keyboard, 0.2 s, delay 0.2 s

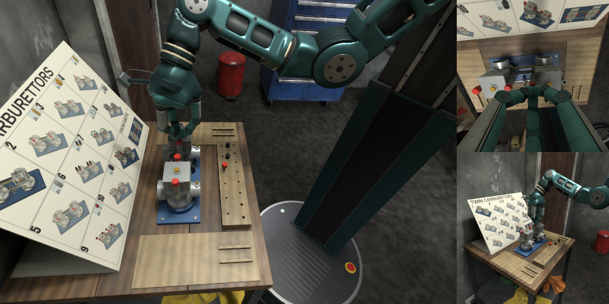R -82 367 408, 0 100 0, 51 0 86, 0, tips 0 -6 153, 6 3 152, -5 3 152. Base. Camera 520, 5 72 69, 100 -8 0

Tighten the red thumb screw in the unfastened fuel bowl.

> f11 q7 z24 thumb 0 -1 1 index 1 1 1 middle -1 1 1
